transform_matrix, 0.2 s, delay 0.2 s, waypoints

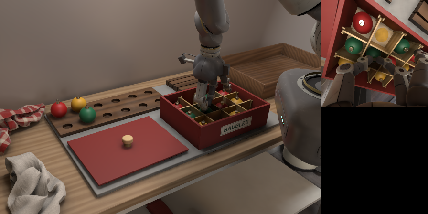R 329 -288 92, -4 -8 -100, -35 -93 9, 8, tips 0 -17 176, 30 110 168, 0 14 177, -30 114 166. Base. Camera 308 712 628, 15 -86 -49, -98 -19 3
matrix: 0.936 -0.351 -0.035 0.329 -0.353 -0.932 -0.079 -0.288 -0.005 0.086 -0.996 0.092; gripper: 0.008; thumb: 0.000 -0.017 0.176; index: 0.030 0.110 0.168; middle: 0.000 0.014 0.177; ring: -0.030 0.114 0.166
base: 0.000 0.000 0.000

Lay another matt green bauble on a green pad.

matrix: 0.938 -0.346 -0.026 0.329 -0.347 -0.935 -0.077 -0.287 0.002 0.082 -0.997 0.090; gripper: 0.000; thumb: 0.000 -0.016 0.176; middle: 0.000 0.012 0.177; ring: -0.030 0.115 0.165
base: 0.000 0.000 0.001
